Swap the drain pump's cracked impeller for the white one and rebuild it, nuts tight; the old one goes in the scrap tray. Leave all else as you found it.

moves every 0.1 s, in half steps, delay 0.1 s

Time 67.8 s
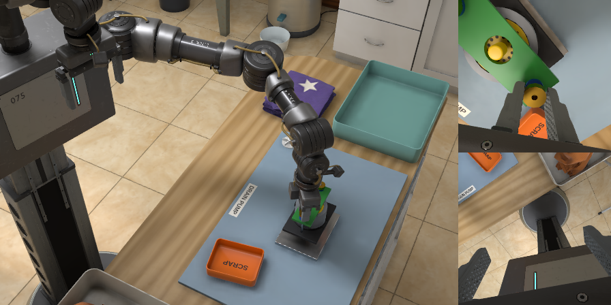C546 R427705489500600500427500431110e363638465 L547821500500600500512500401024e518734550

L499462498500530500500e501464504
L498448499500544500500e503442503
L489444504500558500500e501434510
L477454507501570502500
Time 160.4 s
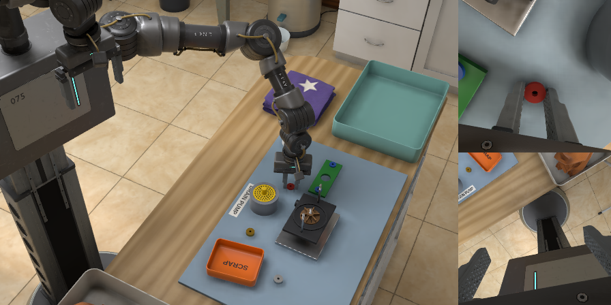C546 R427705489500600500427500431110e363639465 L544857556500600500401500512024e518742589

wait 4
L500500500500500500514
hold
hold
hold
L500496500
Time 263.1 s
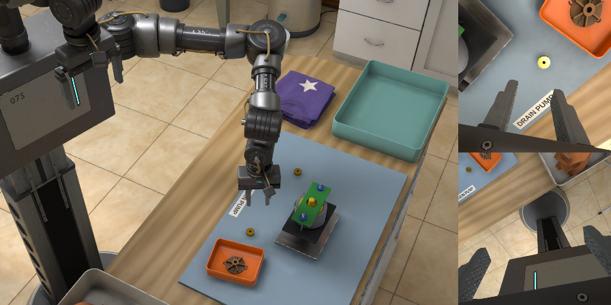C546 R427705489500600500427500431110e364639464 L515824511500600500400500492040e521730566

L492590500501484502500
L498584501500488500500
L500566500500492500500
L500542500
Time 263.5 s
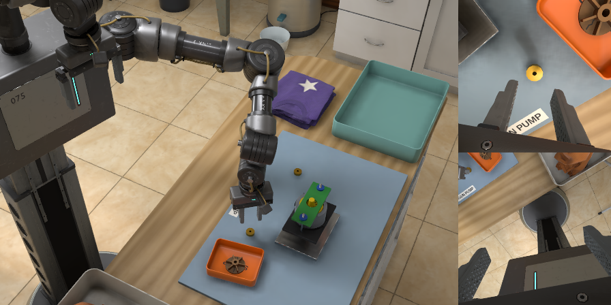C546 R428705489500600500427500431110e364639464 L512842511500600500402500479040e519742563

L500520500
hold
hold
hold
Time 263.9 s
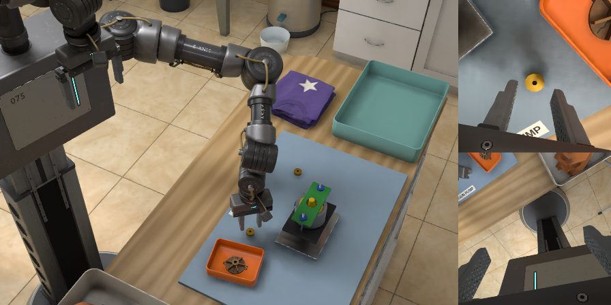C546 R427705489500600500427500431110e364639464 L512848511500600500403500478040e518746562

L500508500
L499518498
L499530498
L501536498
L502532499
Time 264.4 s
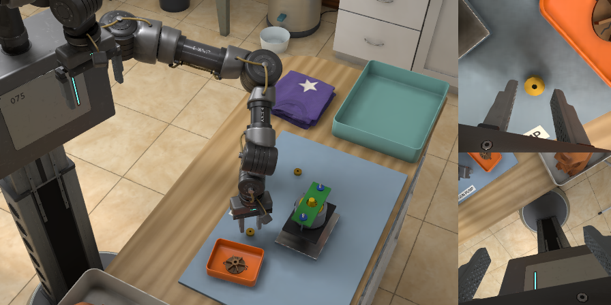C546 R427705489500600500427500431110e364639464 L512852511500600500403500478040e518748561

L500522500
L500510500
hold
hold
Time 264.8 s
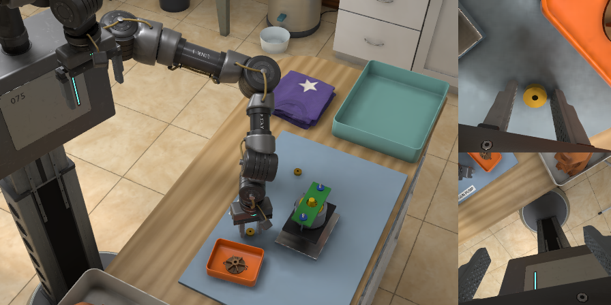C546 R427705489500600500427500431110e364639464 L512857511500600500403500478040e517751560

L498498501500498500480
hold
L500500500
hold
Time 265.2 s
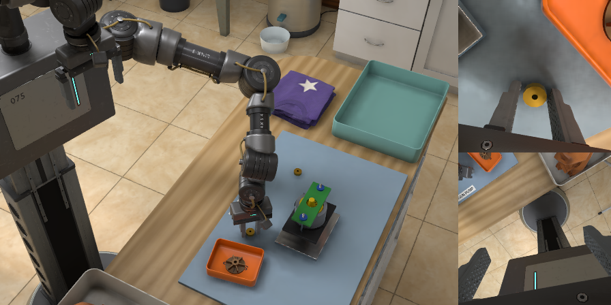C546 R427705489500600500427500431110e364639464 L512856511500600500403500477026e517751560

hold
hold
L500500500500500500493
L500500500500500500504
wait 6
L500502500
hold
hold
L500490500499498498500
L500476500500492500500
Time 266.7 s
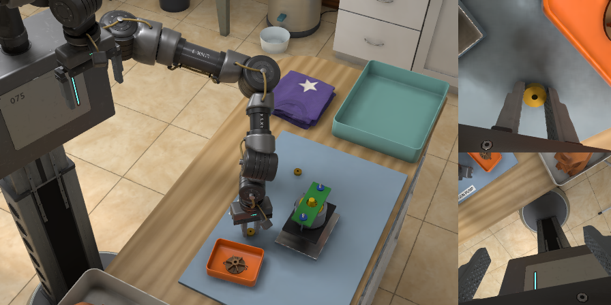C546 R427705489500600500427500431110e364639464 L512856511500600500403500477025e517752560

L500450500500484500500e509468510
L500426500500476500500e512454513
L507404496500466500500e513446515
L517392495500458500500e512442517
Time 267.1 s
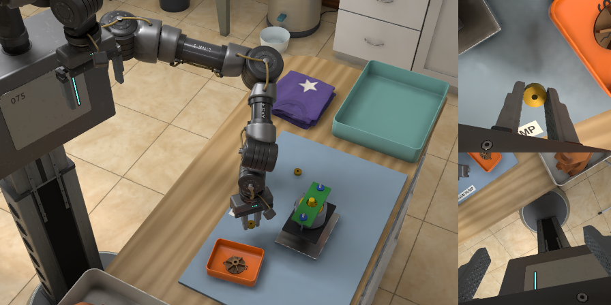C546 R427705489500600500427500431110e364639464 L512845510500600500407500464025e518746562

L534392489500454500500e510436512
L554400484501450502500e507430496
L575412477501446502500e504432484
Re501500498 L588426473500446500500e500438473
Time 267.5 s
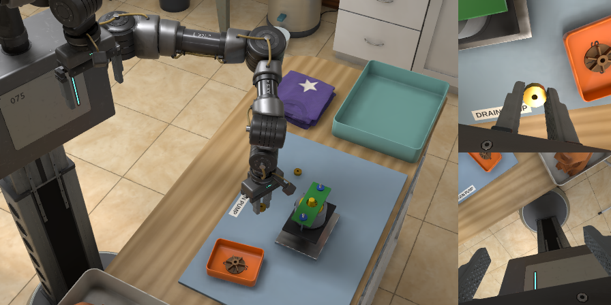C546 R427705490500600500427500431110e364639464 L521823508500600499425499434025e520733564

L592438474502448499500e497444463
L590444474502450499500e492450452
L576456476499458498500
L559472482499466498500
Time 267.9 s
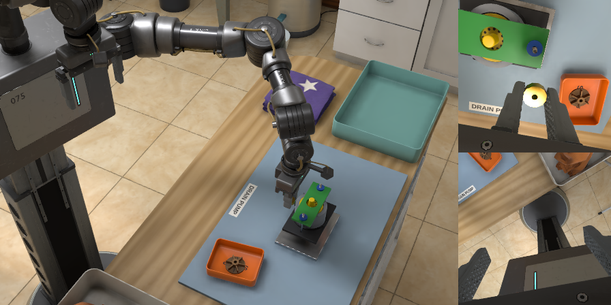C546 R427705489500600500427500431110e364639464 L539810503499600500454500411025e520721557

L539502490499474498500
L522532495500480500500
L508546498500486500500
L501540498500492500500
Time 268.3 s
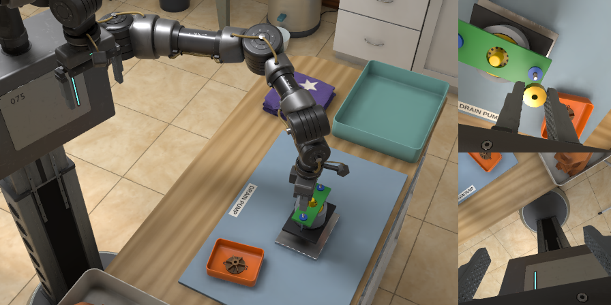C546 R427705489500600500427500431110e364639464 L547812501499600500470500404025e518722551

L499530498499496498500
L500520500
hold
L498502501
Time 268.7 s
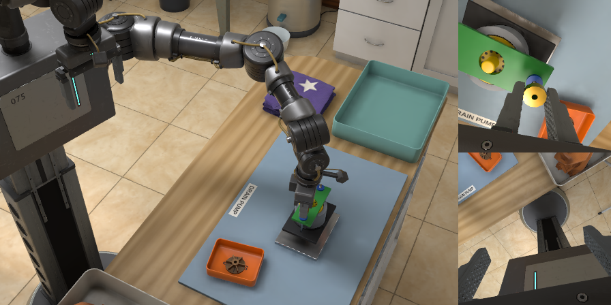C546 R427705489500600500427500431110e364639464 L547818500500600500473500404025e518727550

hold
hold
L500500500
L500504500
L498508501
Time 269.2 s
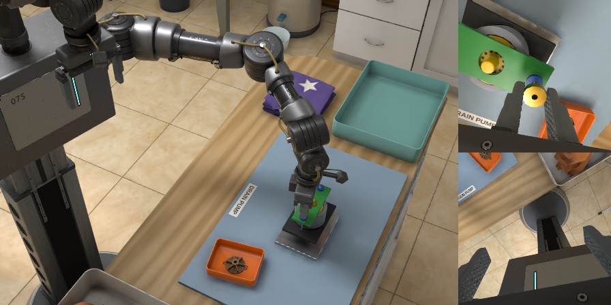C546 R427705489500600500427500431110e364639464 L547818500500600499473500404025e518727550

L498510501
L500510500
L500510500
L500510500
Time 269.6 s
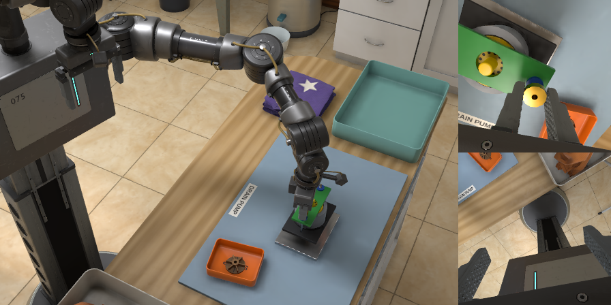C546 R427705489500600500427500431110e364639464 L547821500500600499473500404025e518728550

L500510500
L500510500
hold
L500500500
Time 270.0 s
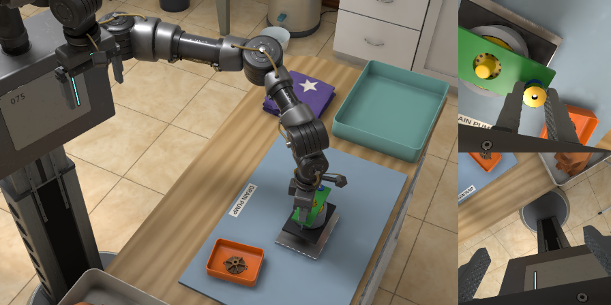C546 R427705489500600500427500431110e364639464 L547822500500600499473500404025e518729549

hold
hold
hold
hold
hold
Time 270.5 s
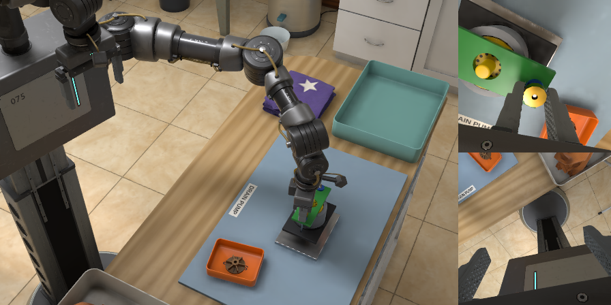C546 R427705489500600500427500431110e364639464 L547822500500600499473500404025e518729549

L500500500500546500500
L500502500500594500500
L500502500502616499500
L500502500502612499500e498476486
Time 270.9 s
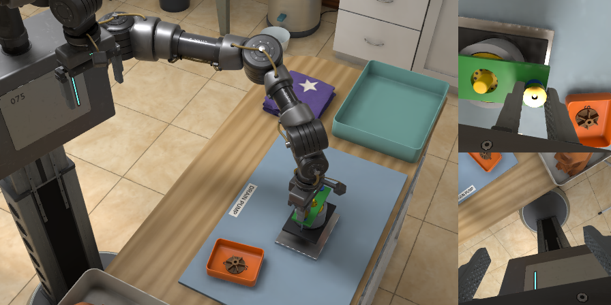C546 R427705489500600500427500431110e364639464 L547822500500600499436500423025e518728549

L500502500500586500500
L500502500500558500500
L500502500502542499500
L500502500500540500500e500502500
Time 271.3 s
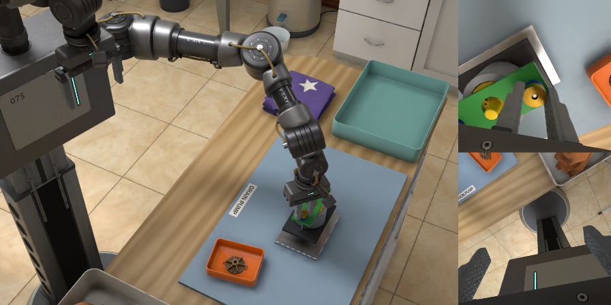C546 R427705489500600500427500431110e364639464 L547822500500600500405500470024e518724547

L500502500500538500500
L500502500500544500500
L500502500500570500500e502500499
L500502500500598500500e501508502
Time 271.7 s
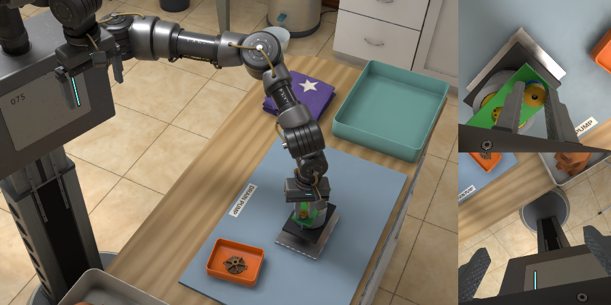C546 R427705490500600500427500431110e364639464 L547822500500600500400500510024e518724547

L500502500500614500500
L500502500500618500500e502502499
L500502500500618500500e503506501
L500502500500612500500
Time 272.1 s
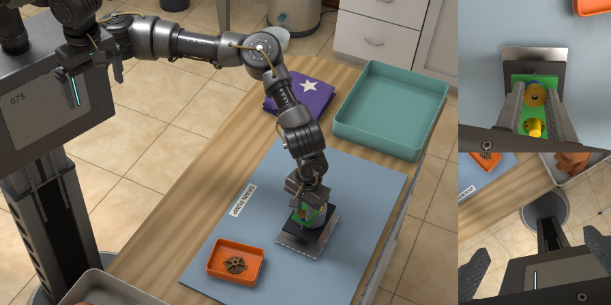C546 R427705489500600500427500431110e364639464 L547822500500600500440500580024e518724547

L500502500500588500500e502500499
L500502500500558500500
L500502500500542500500
L501502502500538500500
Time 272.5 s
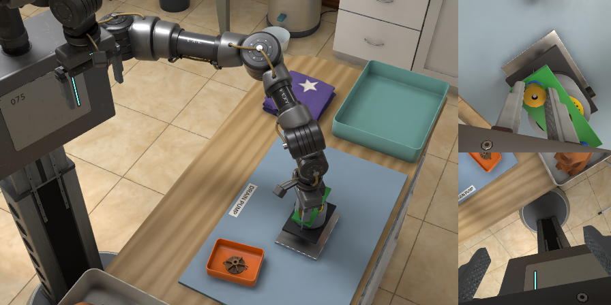C546 R427705489500600500427500431110e364639465 L547822500500600500482500598024e517724547

L501502502500538500500e503504503
L500502500500544500500
L500502500500570500500e503506501
L500502500500598500500
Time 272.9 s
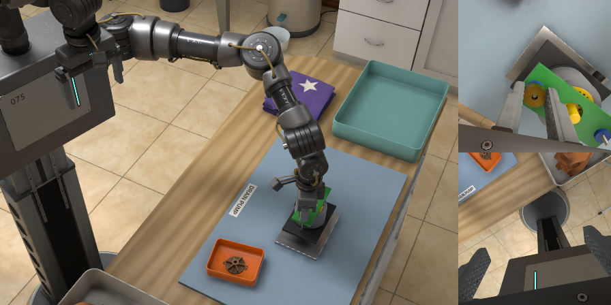C546 R427705489500600500427500431110e364639464 L547822500500600500513500599024e517724547

L500502500500614500500e503506501
L500502500500618500500
L500502500500618500500e502502501
L500502500500618500500e502504501
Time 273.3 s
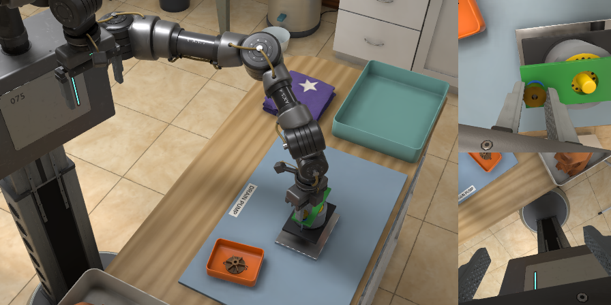C546 R427705489500600500427500431110e364639464 L547822500500600500581500559024e517724547

L500502500500618500500e503508503
L500502500500618500500
L500502500500616500500e499496498
L500502500500618500500e502502501
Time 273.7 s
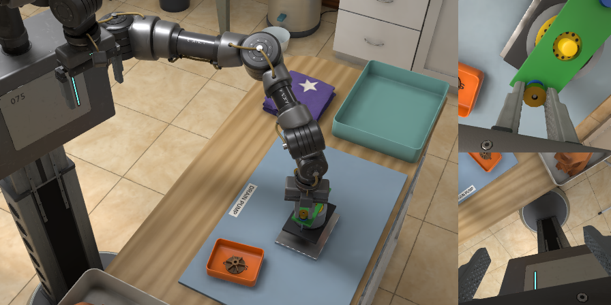C546 R427705490500600500427500431110e364639464 L547822500500600500598500479024e517724547

L500500500500618500500
L500500500500610500500
L500500500500572500500
L500500500500528500500
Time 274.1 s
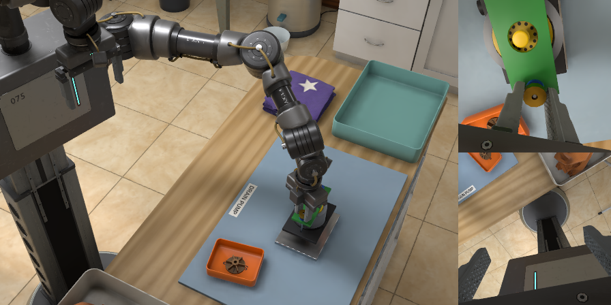C546 R427705489500600500427500431110e364639464 L547822500500600500553500415024e517723546

hold
hold
L500500500500452500510
L500500500500404500508
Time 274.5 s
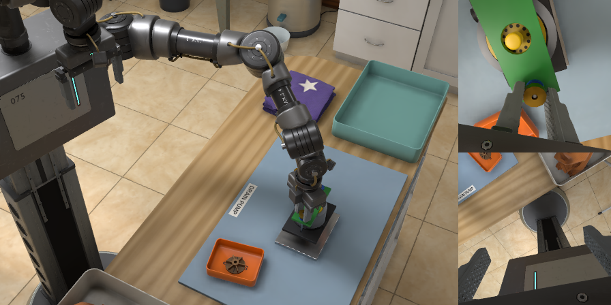C546 R427705489500600500427500431110e364639464 L547822500500600500551500414024e517722546

L500500500500380500500
L501500502500378500500
L501500502500378500500
L500500500500378500500
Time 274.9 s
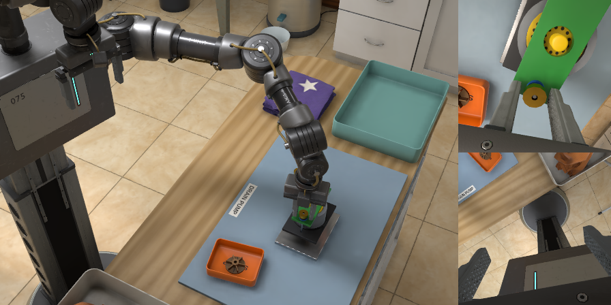C546 R427705489500600500427500431110e364639464 L547822500500600500600500492032e518728548

L498500499500380500500
L498500501500380500500
L500500500500380500500e501506502
L500500500500380500500
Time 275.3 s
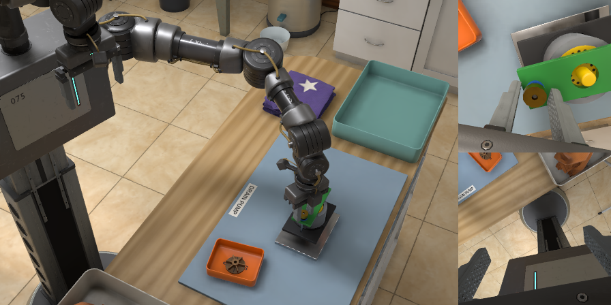C546 R427705489500600500427500431110e364639464 L547823501500600500578500563032e518731549

L499498498500378500500e500500500
L500500500500378500500e501496498
L500498500500380500500
L500498500500380500500e502504499
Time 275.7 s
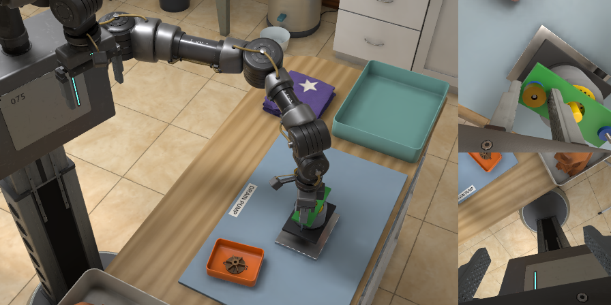C546 R427705489500600500427500431110e364639464 L547822500500600499491501600032e518732550

L499500502500378500500e502498499
Re500500500 L499500498500380500500e499496496
L500500500500380500500e501498497
L498500501500378500500e502500499
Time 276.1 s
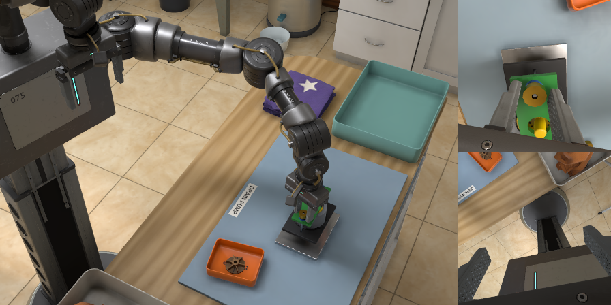C546 R427705489500600500427500431110e364639464 L547823500500600500425500567032e518731550

L500498500500378500500e500500500
L500500500500380500500e501500496
L500500500500378500500e499498498
L500498500500378500500
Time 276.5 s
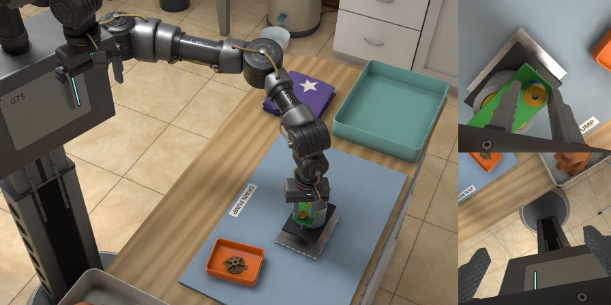C546 R427705489500600500427500431110e364639464 L547822500500600500403500475032e518731549

L498500501500380500500e499502502
L498500501500378500500
L500500500500380500500e498508501
L500500500498396501486
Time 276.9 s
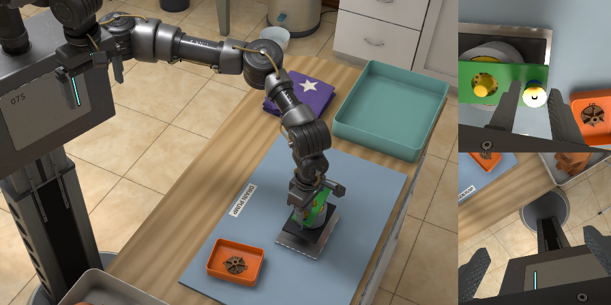C546 R427705489500600500427500431110e364639464 L547822500500600500448500415032e518732549

L500500500498478501500
L498500501500564500500
L500500500500614500500
L500500500500626500500e501476491
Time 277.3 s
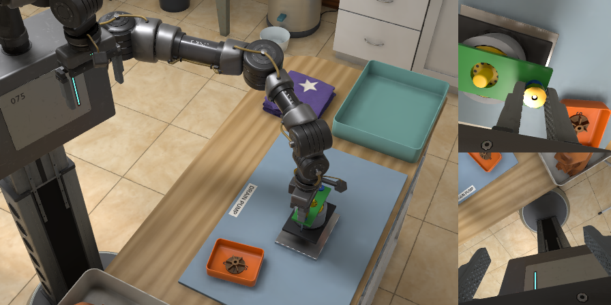C546 R427705489500600500427500431110e364639464 L547823500500600499447500415023e518733550

L500500500502626499500
L500500500502624499493
L500500500500624500504
L500500500500624500500e499472490
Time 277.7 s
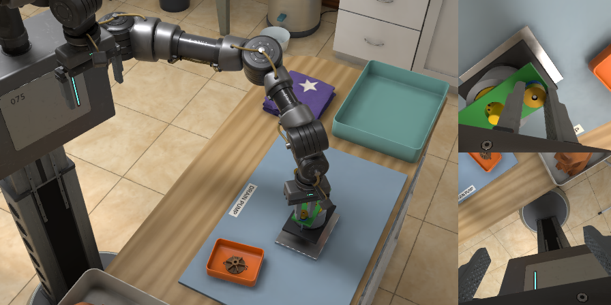C546 R427705489500600500427500431110e364639464 L547823500500600500400500500023e518728548

L501500502500624500500e500478492
L501500502500624500500
L501500502499624498500e501496504
L500500500499624498500e502506506
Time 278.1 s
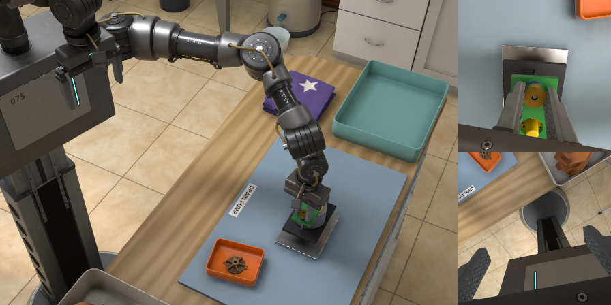C546 R427705489500600500427500431110e364639464 L547823500500600500429500570023e517724547

L500500500500624500500
L500500500500624500500e502502499
L500500500500624500500
L500500500500624500500e501504502
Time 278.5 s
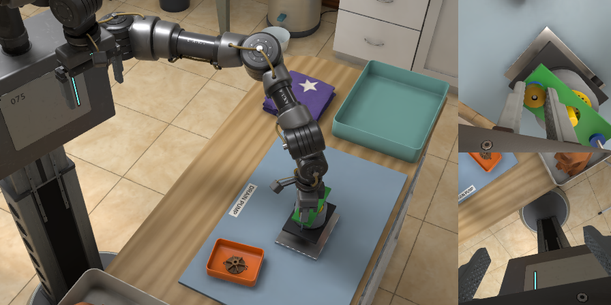C546 R427705489500600500427500431110e364639464 L547823500500600500510500599023e517724547

L500500500500624500500
L500500500500624500500e502502501
L500500500500624500500e502502501
L500500500500624500500e503504503
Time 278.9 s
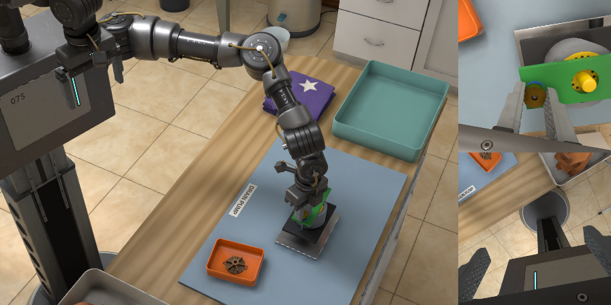C546 R427705489500600500427500431110e364639464 L547823500500600500589500545023e517725547

L500500500500624500500e502502501
L500500500500624500500
L500500500500624500500e499496498
L500500500500624500500
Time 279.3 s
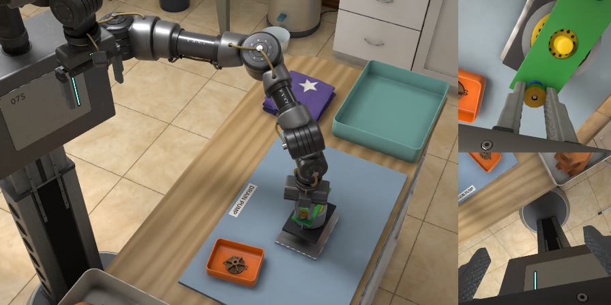C546 R427705489500600500427500431110e364639464 L547823500500600500595500469023e517724547

L500500500500624500500
L500500500500616500500
L500500500500576500500
hold
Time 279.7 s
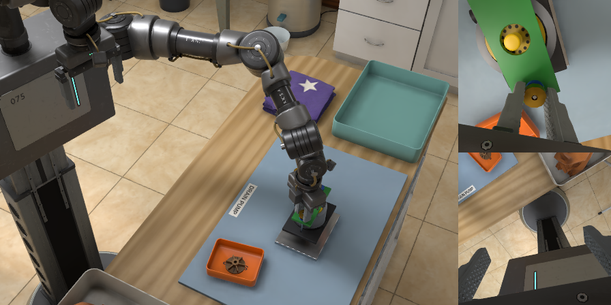C546 R427705489500600500427500431110e364639464 L547823500500600500541500409023e517721545

L500500500500504500500
hold
hold
L500500500500452500510
L500500500500402500500
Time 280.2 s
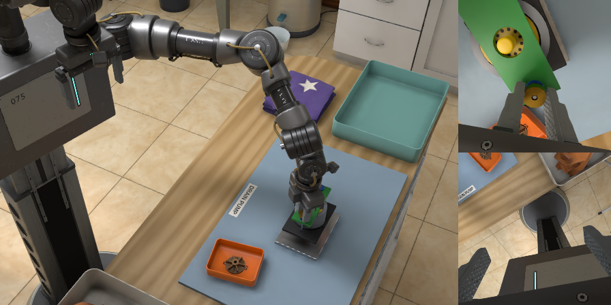C546 R427705489500600500427500431110e364639464 L547823500500600500536500407023e517721545

L500500500500378500500
L500500500500376500500
L498500501500376500500
L498500501500376500500
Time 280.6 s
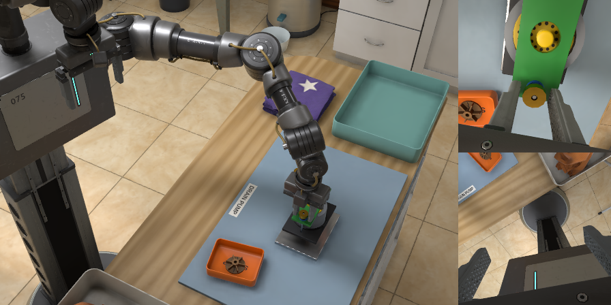C546 R427705489500600500427500431110e364639464 L547823500500600500591500459033e518725547

L500500500500376500500
L500500500500378500500
L500500500500378500500
L500500500500378500500e501512502
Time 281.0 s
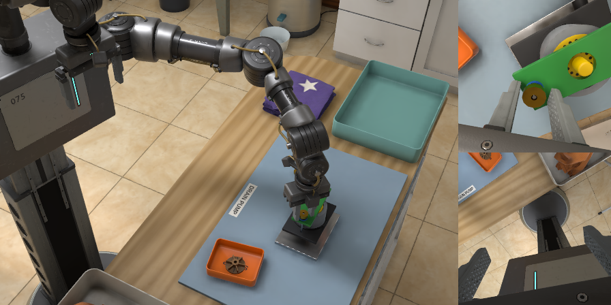C546 R427705489500600500427500431110e364639464 L547823500500600500590500544033e518730549

L498500501500378500500e502502499
L500498500500376500500e499498503
L500498500500376500500e500496500
L500500500500376500500
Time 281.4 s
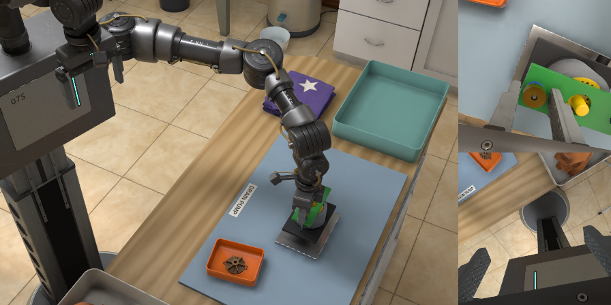C546 R427705489500600500427500431110e364639464 L547823501500600500512500599033e518732549

L499500498500376500500e498500501
L498500501500376500500e502496499
L497498499500376500500
L498500501500378500500e501502502
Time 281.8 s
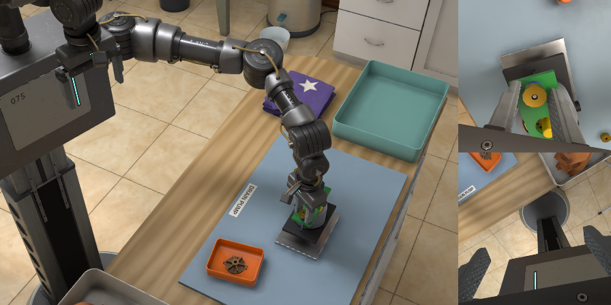C546 R427705489500600500427500431110e364639464 L547823500500600500438500579033e518732549

L500500500500376500500e501494496
L500500500500376500500
L500500500500376500500e501502498
L501500502500376500500e501494498
